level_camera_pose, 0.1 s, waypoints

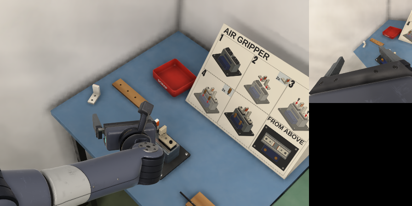R -80 809 624, -30 43 85, 95 17 25, 110. Base. Camera 1915, 0 77 64, 100 -1 0
R480702406470543585595517525110 B500500500

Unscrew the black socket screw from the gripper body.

B500499500
